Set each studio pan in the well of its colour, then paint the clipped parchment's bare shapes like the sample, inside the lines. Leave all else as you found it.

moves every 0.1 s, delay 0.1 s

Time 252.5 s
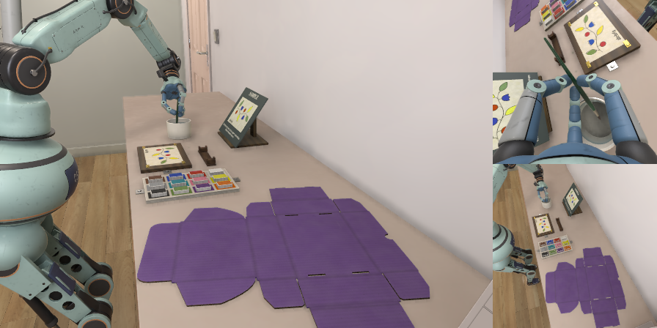C521 R438581588524560424438570536009t500487646i510506645m489507646e396490573

R512500508
R501500506
R489500501
R485499496
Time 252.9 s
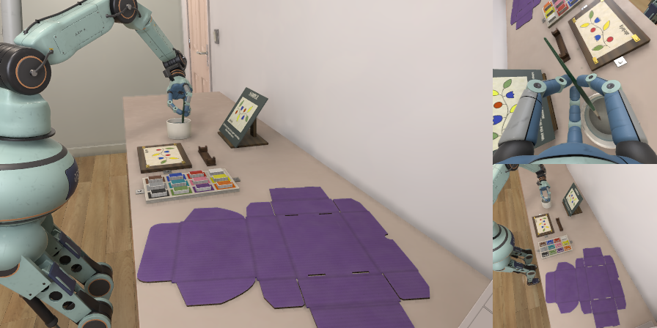C521 R441581591524560424438570536009t500487646i510506645m489507646e396492573

R487500493
R499500494
R511500498
R516500504
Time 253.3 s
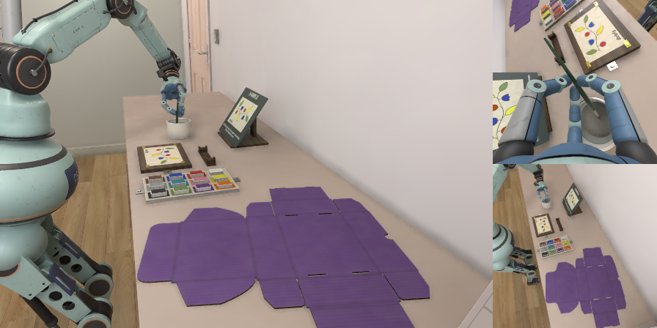C521 R438580588524560424438570536009t500487646i510506645m489507646e396490572

R512500507
R501500506
R490500503
R490500501
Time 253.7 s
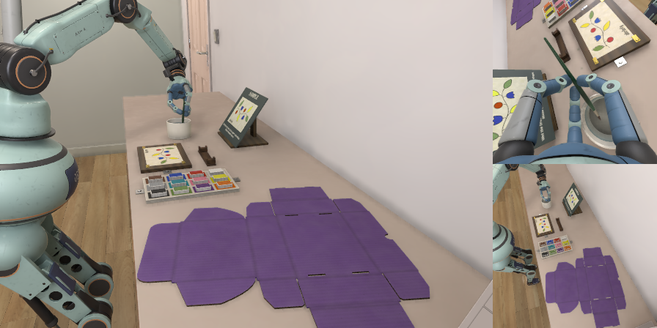C521 R440581591524560424438570536009t500487646i510506645m489507646e396492574

hold
hold
hold
R500494500
